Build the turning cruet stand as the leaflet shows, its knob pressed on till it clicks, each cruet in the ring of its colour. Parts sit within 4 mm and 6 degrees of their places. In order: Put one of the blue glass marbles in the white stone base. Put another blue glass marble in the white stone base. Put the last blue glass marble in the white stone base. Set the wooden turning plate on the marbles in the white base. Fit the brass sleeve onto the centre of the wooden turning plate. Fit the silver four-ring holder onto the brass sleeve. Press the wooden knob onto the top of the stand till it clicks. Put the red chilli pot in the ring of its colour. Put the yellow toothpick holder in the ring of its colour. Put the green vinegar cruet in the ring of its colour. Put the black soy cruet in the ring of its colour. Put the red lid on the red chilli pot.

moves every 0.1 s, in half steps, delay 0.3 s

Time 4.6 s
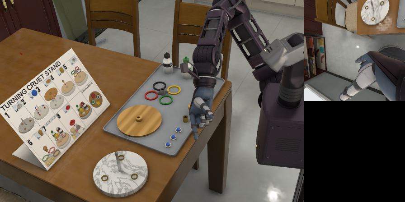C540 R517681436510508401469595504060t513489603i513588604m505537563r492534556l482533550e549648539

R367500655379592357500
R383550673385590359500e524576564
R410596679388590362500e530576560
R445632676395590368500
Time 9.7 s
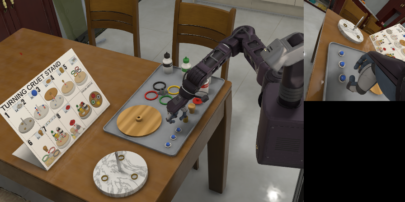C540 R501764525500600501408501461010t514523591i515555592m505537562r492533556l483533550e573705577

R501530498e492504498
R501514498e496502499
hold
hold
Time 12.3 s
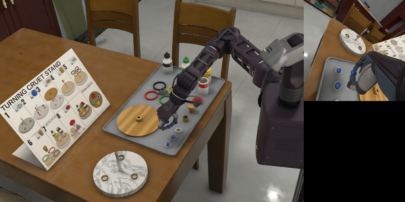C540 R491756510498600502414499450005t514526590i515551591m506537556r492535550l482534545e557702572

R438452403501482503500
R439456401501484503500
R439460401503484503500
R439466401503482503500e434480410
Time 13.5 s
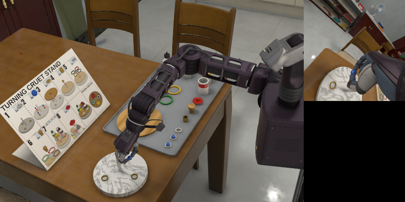C540 R459742461494600506433501425005t515526590i515551591m506537556r492535550l482534545e516693531

hold
R501520509t500504498i500498500
R502544520
R501568523
R502578520e501542511
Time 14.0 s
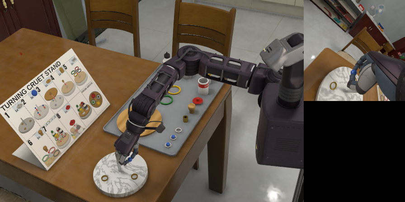C540 R459743461494600505434500425005t515526590i515551591m506537556r492535550l482534545e515694531

R503582509e499544504
R501578503e499538497
R503562499
R501540498
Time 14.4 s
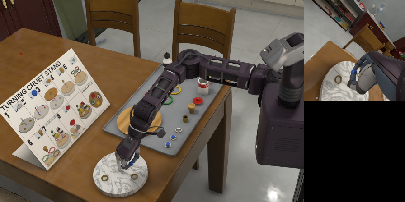C540 R459755465494600505434500425004t514527589i515551592m506537556r492535550l482534545e516701534

R503526499
R503518499
R501512498t500503500i501496499
R501504498
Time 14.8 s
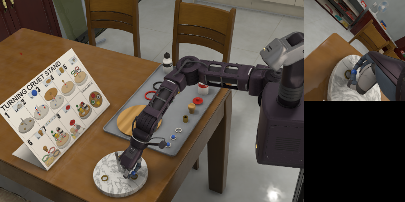C540 R459768466494600505434500425004t514527589i515551592m506537556r492535550l482534545e516707533

hold
hold
Rt500502499i500499499
Rt500500499i499500500
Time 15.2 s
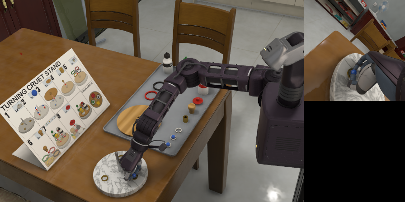C540 R459770466494600505434500425004t514527590i515551592m506537556r492535550l482534545e516709533

Rt500498500i500502500
Rt500496501i500504500
Rt500495501i500505500
Rt500498500
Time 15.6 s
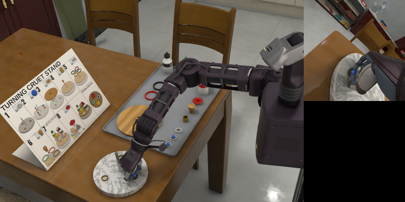C540 R459770466494600505434500425005t514526590i515551591m506537556r492535550l482534545e516709533

hold
Ri499502501m500500502r500500502l500500501
R501488498m500500504r500500503
R501468496r500500502l500500501
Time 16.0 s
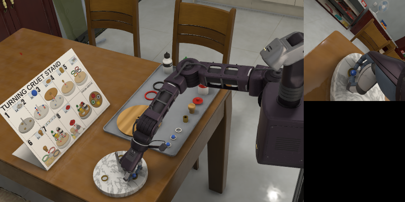C540 R459770466494600505434500425012t514522591i515555591m506537556r492535550l482534545e516709533

R510446503500502500500t500501500i500499500m500500504r500499504l500499504
R522436511500506500500
R540436532498512499500
R561448553497518497500e543460570
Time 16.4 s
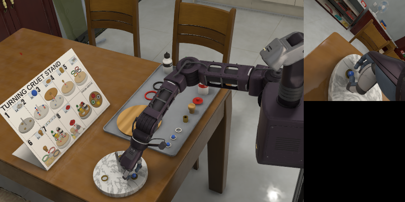C540 R459767466494600505434500425012t514522590i514557592m506537560r492535552l482534546e516708533

R571462575497522497500e558468583
R571474587497524497500e566480584
R566484596497524497500e576488585
R563492599497524497500e584494581
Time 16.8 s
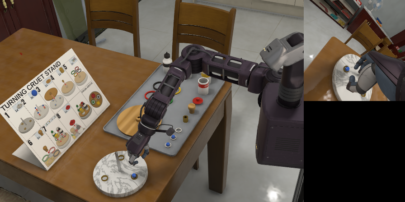C540 R468755474495600504427499432011t514523590i514556592m506536562r492534555l482533550e521700542

R563498599497524495500e591502577
R564500598497522495500
R564508596497522495500
R562522591499522497500
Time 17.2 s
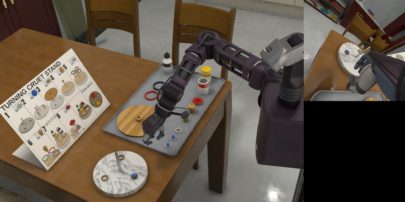C540 R481752493497600502417498445011t514523590i514556592m506536562r492534555l482533550e535697559

R551534571499520497500
R533540542499514497500
R514534517499508497500
R503520503501504498500
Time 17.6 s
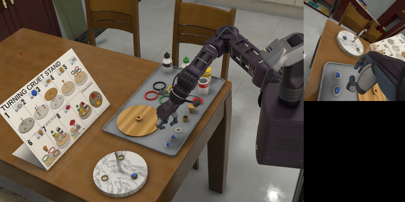C540 R493755512499600500409499458011t514523590i514556592m506536562r492534555l482533550e555700572

R500506500
hold
hold
R501522498
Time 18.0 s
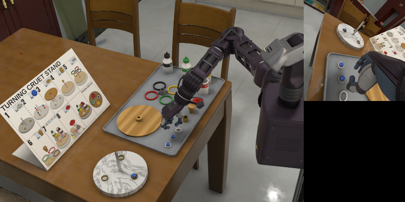C540 R496761516500600500407500463011t514523590i514556592m506536562r492534555l482533550e562704574

R499544497
R499560497
R500558500e489518495
R501546498e494514498
R501528498
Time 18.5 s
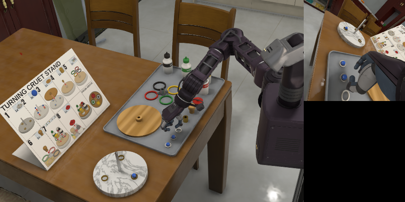C540 R496765516500600500407500463011t514523590i514556592m506536562r492534555l482533550e561706574

R501514498
hold
hold
Rt501504500i501495500
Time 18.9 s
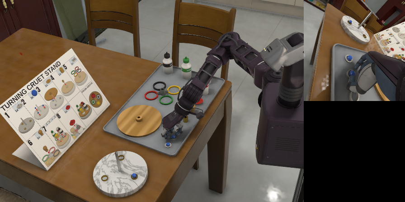C540 R496774516500600500407500463011t514523590i514556592m506536562r492534555l482533550e559709573

hold
Ri500495500
Rt500502500i500495500
Rt500498499i500499499
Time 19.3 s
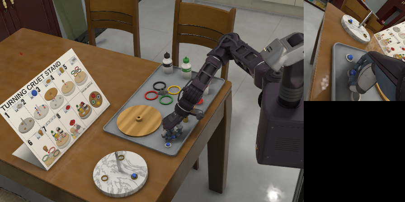C540 R496775516500600500407500463008t514525590i515553592m506536562r492534555l482533550e559710573

Rt500501499i501497498m500500498r500500498l501500499
Rm500500497l501500498
Rt500503499r500500497
Rt500503499i500497499m500500497l500500498
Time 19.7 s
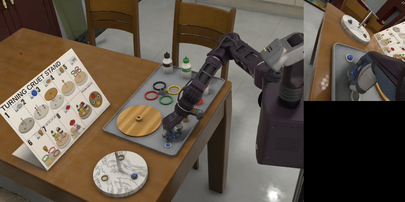C540 R496775516500600500407500463006t515525590i515551592m506536562r492534555l482533550e559710573

Rt500503499r500500498l500500498
Rt500503499m500500498r499500498
Rt500504499m500501498l500501499
R499490497r500501499l500501499
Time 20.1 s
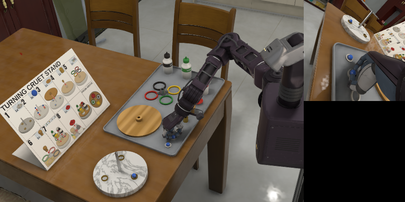C540 R496775516500600500407500463005t515526590i515550591m506537558r492534552l482533547e559710573

R497474495
R483456486504502501500
R463440472508506502500
R441434454510508503500
R426436443511508504500
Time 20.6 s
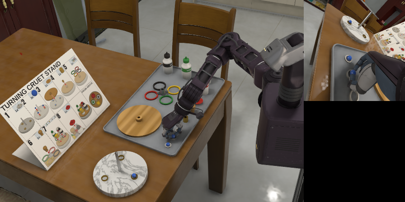C540 R496773516500600500407500463005t514526590i515550592m506538556r492534550l482534545e559709573

R418444441511508504500e407462442
R412448439511510504500
R410452440513510504500
R408454440513510504500
